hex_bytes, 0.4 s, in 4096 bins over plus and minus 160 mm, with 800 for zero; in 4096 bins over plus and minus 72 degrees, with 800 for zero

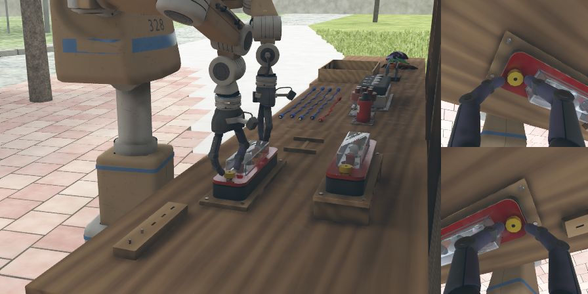R 20 386 1155, 2 100 7, -74 6 -67, 32, tips 0 -24 146, 0 24 147. L 124 388 1426, -3 100 -6, 15 -6 -99, 31, tips 0 24 146, 0 -23 147. Base. Camera 476, 0 28 96, 100 0 0

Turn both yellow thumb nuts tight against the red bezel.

8057FB8067F780F247C088008008008008008007F281583382384B242C07800800800800800800800800800
